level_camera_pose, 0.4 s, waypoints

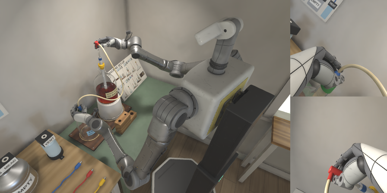R -287 493 982, -78 0 -63, -63 2 78, 16, tips 16 34 134, 25 65 136, 7 66 135, -11 77 132. L -415 800 762, -26 18 95, 97 7 25, 9, tips 17 -43 134, 25 -67 136, 5 -70 135, -12 -79 132. Base. Camera 1107, 0 69 73, 100 0 0
R428623496422500437437502578016t500500500i500500500m500500500r500500500 L396700441474518595597507525009t500500500i500500500m500500500r500500500 B500500500

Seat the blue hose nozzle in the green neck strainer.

R428623496422500437437502578001t504522493i498487496m499493497 L397700440474518595596508525054t495528499i501483500m501486500r500495499
